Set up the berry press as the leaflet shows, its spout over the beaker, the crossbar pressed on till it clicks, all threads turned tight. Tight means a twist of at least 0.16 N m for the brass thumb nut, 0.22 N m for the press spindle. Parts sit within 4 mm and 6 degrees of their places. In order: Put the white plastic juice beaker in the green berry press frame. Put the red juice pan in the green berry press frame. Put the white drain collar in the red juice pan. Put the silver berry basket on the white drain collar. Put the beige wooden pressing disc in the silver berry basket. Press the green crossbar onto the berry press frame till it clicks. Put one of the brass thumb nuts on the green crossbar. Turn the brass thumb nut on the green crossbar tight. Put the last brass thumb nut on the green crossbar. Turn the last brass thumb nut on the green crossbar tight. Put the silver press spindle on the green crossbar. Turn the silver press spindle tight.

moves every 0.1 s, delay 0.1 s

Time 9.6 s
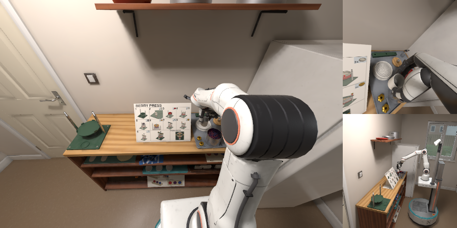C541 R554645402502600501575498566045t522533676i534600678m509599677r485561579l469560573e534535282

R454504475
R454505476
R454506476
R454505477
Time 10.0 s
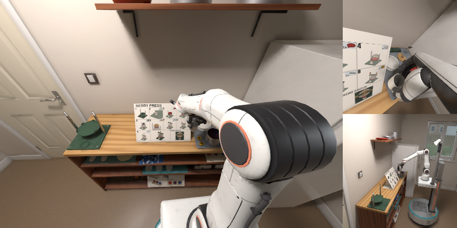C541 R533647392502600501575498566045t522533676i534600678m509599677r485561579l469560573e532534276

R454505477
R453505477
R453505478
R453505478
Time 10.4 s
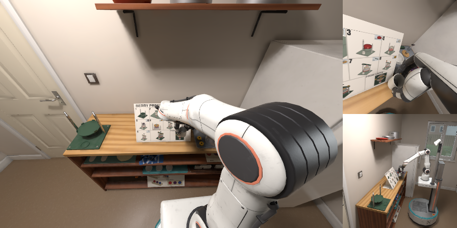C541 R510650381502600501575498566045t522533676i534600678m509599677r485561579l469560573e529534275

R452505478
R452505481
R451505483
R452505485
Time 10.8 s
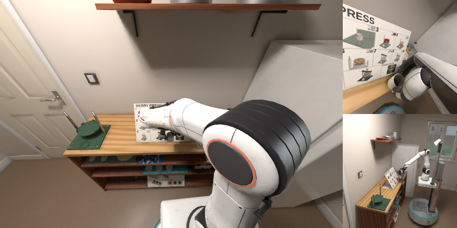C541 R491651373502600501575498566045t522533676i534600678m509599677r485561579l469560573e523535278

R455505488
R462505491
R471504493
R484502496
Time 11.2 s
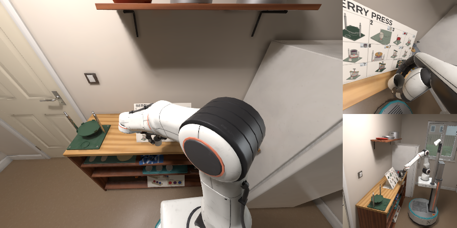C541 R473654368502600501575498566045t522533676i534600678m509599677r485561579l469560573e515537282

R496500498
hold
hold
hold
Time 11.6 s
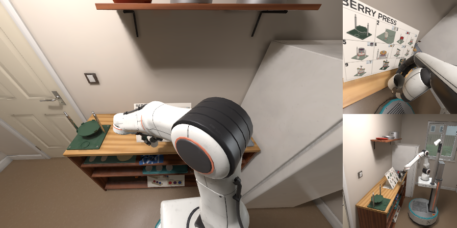C541 R471654367501600500575499566045t522533676i534600678m509599677r485561579l469560573e515537282

hold
R501500500
R502500500
hold
hold
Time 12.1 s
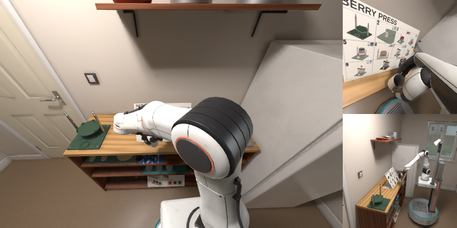C541 R471654368501600500575500566045t522533676i534600678m509599677r485561579l469560573e515537282

hold
B501503500
B505510500
B511521500
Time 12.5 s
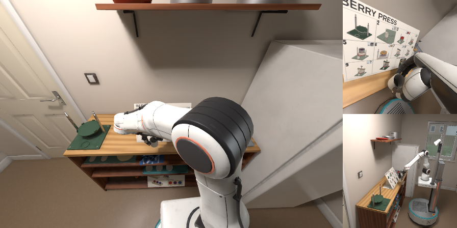C541 R470654368500600500575500566045t522533676i534600678m509599677r485561579l469560573e514537282

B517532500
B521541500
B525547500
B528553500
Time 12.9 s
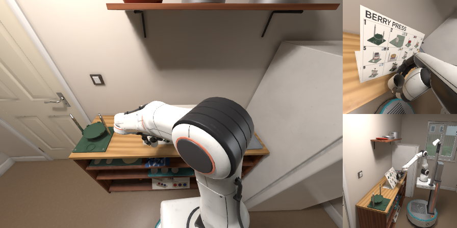C541 R471654368500600500575500566045t522533676i534600678m509599677r485561579l469560573e515537282

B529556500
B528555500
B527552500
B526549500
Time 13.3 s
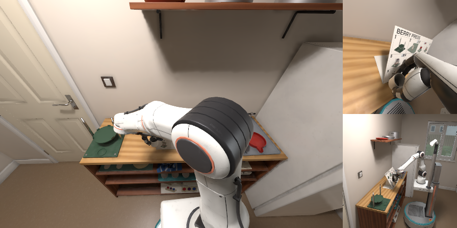C541 R471654368501600500575500566032t523542675i533594677m509595676r485561579l469560573e518537281

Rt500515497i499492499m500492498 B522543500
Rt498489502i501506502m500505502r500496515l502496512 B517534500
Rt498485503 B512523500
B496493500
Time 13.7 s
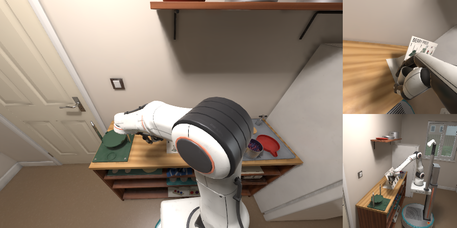C541 R471654367501600500575499566037t522538676i533596678m509597677r486557591l470556582e516537282

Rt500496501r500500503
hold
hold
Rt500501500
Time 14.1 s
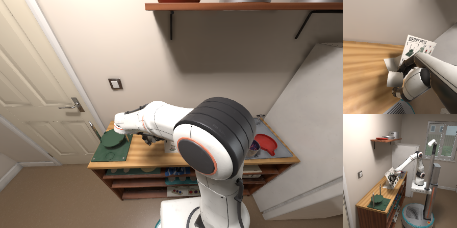C541 R471654368500600500575500566043t521534677i534598678m509598678r486557594l470556585e515537282

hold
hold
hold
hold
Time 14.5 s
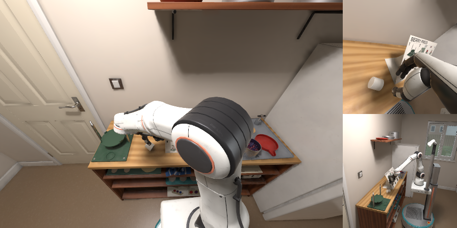C541 R471654368501600500575500566042t521534677i534598678m509598678r486557594l470556585e515537282

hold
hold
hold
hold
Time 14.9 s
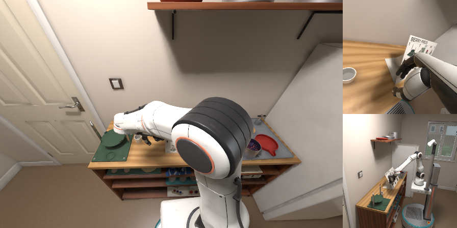C541 R471654368501600500575500566042t521534677i534598678m509598678r486557594l470556585e515537282

hold
hold
R495501504500499500500t500496500i500504500m500504500
R488504509500498500500t500491500i500510500m500510500
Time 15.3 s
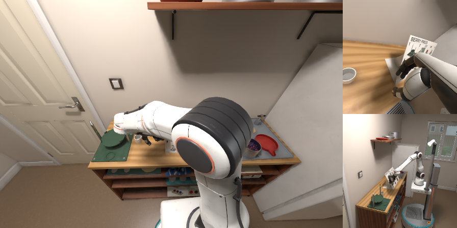C541 R470654368501600500574500567044t521534677i534599678m509599678r486557594l470556585e514538283

R480508515500495500500t500486500i500514500m500514500
R473510520500492500500t500488500i500512500m500512500
R467511525500489501500
R463513528501488501500
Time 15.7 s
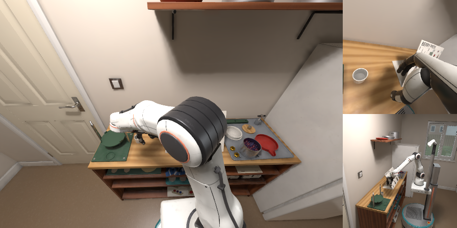C541 R458659377501600499566500575073t521520677i534614678m509614678r486557594l470556585e506542290

R462513528501488501500
R462513528501487502500
R466514526501488502500
R472514521501491502500
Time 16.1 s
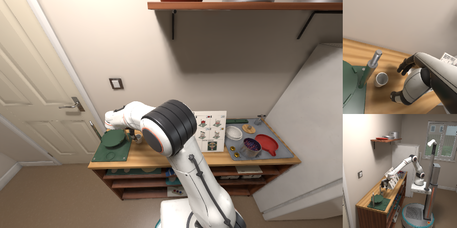C541 R442665389501600499552500585074t521519677i534614678m509614678r486557594l470556585e496551299

R480514515501494502500
R489512508
R496506503502499501500
hold
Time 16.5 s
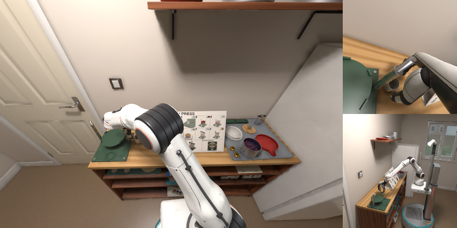C541 R435671394501600500547500588074t521519677i534614678m509614678r486557594l470556585e491555302

hold
hold
R502506499
R502512499
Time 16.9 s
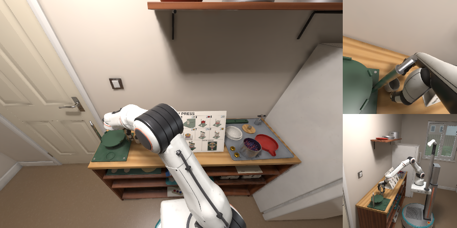C541 R435673394500600500547500588074t521519677i534614678m509614678r486557594l470556585e491555303

R502516500
R501516500t500505500i500497500m500498500
R501514499t500507500i500495500m500495500
R501509499i500495500
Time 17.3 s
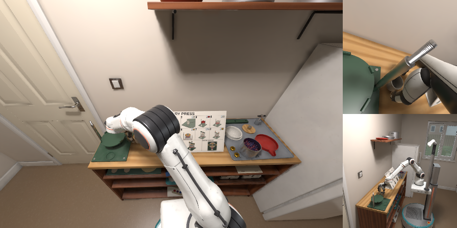C541 R436679394500600500547500588068t521523677i534612678m509612678r486557594l470556585e489558305

R501503499t500504500i500495500m500495500
Rt500499500i500499500m501500500
R501499499t500504500i500498500m500498500r500500499l500500499
Rt500501500i500498500m500498500r501500500l500499500
Rt500505500i500495500m500492500r501500500
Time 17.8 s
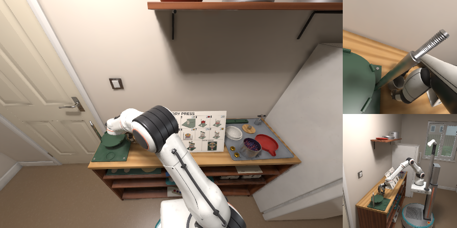C541 R436681394500600500547499588060t521527677i534608678m509608678r486557593l470556584e489559305

Rt500505500i500495500m500495500r500500501l500500501
Ri500495500m500495500
Rt500504500i500495500m500495500
Rt500503499i500498500m500499500r500500499l500500499
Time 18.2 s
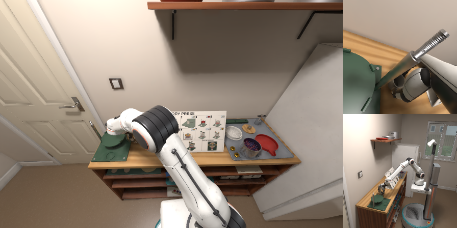C541 R436681394500600500547500588049t522531677i534602678m509602678r486557594l470555585e489559305

Rt500510498i499496499m500497499r500500496l501501497
Rt501516496i499494498m500495498l501501496
Rt501516497i499492498m500493498r500500496l501501496
Rt501516497i499490498m500492498r500500496l501501496
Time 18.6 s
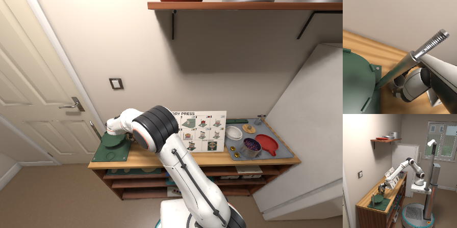C541 R436681394500600500547499588045t521534676i534601678m509600677r486557591l470556582e489559305

Rr500500496
Rr500501496l500501497
Rr500501496l500501497
R501497499
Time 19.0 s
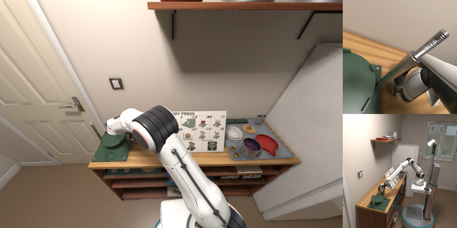C541 R436681394500600500547500588045t521534676i534600678m509599677r486558586l470558577e489559305

R501490499r499501496l500501497
R500482497
R499475489500497501500r499501497l500501497
R498473480500492500500r500502498
